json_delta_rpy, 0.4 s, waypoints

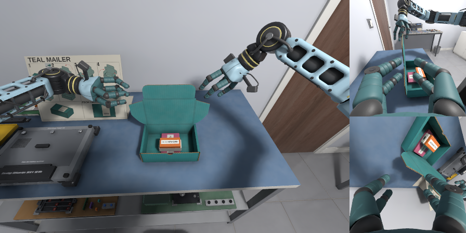R 574 -137 1073, 16 54 -83, -58 73 36, 69, tips 19 -43 131, 19 43 131, -19 43 131, -19 -42 132. L 540 175 1083, -4 -98 -20, -100 5 -4, 23, tips 19 20 131, 19 -19 131, -19 -20 130, -19 19 131. Base. Head 0 45. Camera 136 1 1377, 71 0 -71, 0 -100 0

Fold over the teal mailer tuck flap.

{"right": {"position": {"x": 0.5, "y": -0.1, "z": -0.5}, "thumb": {"thumb_x": 0.0, "thumb_y": -0.2, "thumb_z": 0.0}, "index": {"index_x": 0.0, "index_y": 0.4, "index_z": 0.0}, "middle": {"middle_x": 0.0, "middle_y": 0.4, "middle_z": 0.0}, "ring": {"ring_x": 0.0, "ring_y": -0.4, "ring_z": 0.0}}, "left": {"position": {"x": 8.7, "y": -76.7, "z": 4.2}, "rotation": {"roll": -2.9, "pitch": 3.2, "yaw": 3.9}, "grip": 0.21, "thumb": {"thumb_x": 0.0, "thumb_y": -0.1, "thumb_z": 0.7}, "index": {"index_x": 0.0, "index_y": -0.7, "index_z": 0.6}, "middle": {"middle_x": 0.0, "middle_y": -0.2, "middle_z": 0.6}, "ring": {"ring_x": 0.0, "ring_y": 0.8, "ring_z": 0.6}}, "base": {"forward": -0.1, "left": -0.2, "turn_left": 0.0}, "head": {"pan": -0.1, "tilt": -0.1}}
